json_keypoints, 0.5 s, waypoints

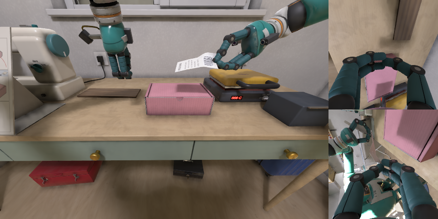R 529 -153 943, -23 87 -45, 11 -43 -90, 0, tips 0 -7 145, 12 4 147, -12 2 145. L 567 125 894, 38 0 -93, 93 0 38, 0, tips 0 7 129, 12 -3 130, -12 -3 130. Base. Head 0 31. Camera 192 1 988, 85 0 -52, 0 -100 0
{"right": {"points": [556.7, -257.1, 996.8, 528.4, -148.9, 952.3, 530.5, -157.5, 934.4], "thumb": [0.0, -6.7, 144.9], "index": [11.5, 3.9, 146.8], "middle": [-11.5, 2.0, 144.9]}, "left": {"points": [521.5, 125.0, 1005.1, 576.1, 125.2, 897.8, 557.6, 125.1, 890.2], "thumb": [0.0, 6.5, 128.7], "index": [11.5, -2.7, 130.0], "middle": [-11.5, -2.7, 130.1]}, "base": [0.0, 0.0, 0.000], "head": [0.002, 0.548]}

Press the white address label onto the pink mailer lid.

{"right": {"points": [556.9, -257.6, 996.3, 528.5, -149.2, 952.2, 530.7, -158.0, 933.9], "thumb": [0.0, 0.7, 141.4], "index": [11.5, -4.0, 142.9], "middle": [-11.5, -8.0, 139.9]}, "left": {"points": [521.7, 124.2, 1005.1, 576.2, 124.5, 897.7, 557.7, 124.4, 890.1], "thumb": [0.0, 5.9, 128.3], "index": [11.5, -2.4, 129.8], "middle": [-11.5, -2.8, 130.2]}, "base": [68.3, -51.4, -0.001]}
